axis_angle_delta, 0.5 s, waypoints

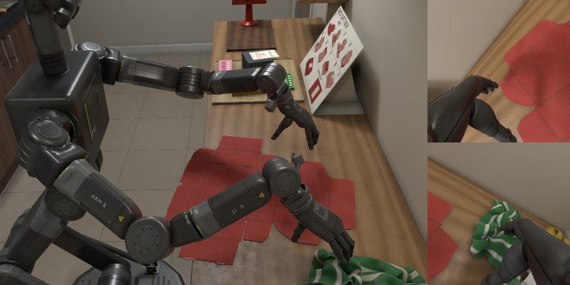R 646 -335 945, -4 2 -100, 94 -33 -5, 96, tips 16 -12 122, 21 106 124, 4 107 125, -12 107 122, -27 102 103. L 643 84 943, -14 9 -99, -96 25 16, 96, tips 15 12 123, 21 -106 124, 4 -106 125, -13 -107 122, -28 -104 102. Base. Camera 443 -1027 1746, -3 81 -58, 100 0 -5

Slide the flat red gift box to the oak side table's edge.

right position: -2.0 1.3 -0.8; rotation: -0.35 0.72 0.60 12.1; thumb: 0.0 0.0 0.0; index: 0.0 0.0 0.0; middle: 0.0 0.0 0.0; ring: 0.0 0.0 0.0; little: 0.0 0.2 -0.1
left position: 1.8 2.2 0.3; rotation: 0.50 0.30 0.81 1.9; thumb: 0.0 -0.1 0.1; index: 0.0 0.0 0.0; middle: 0.0 0.1 0.0
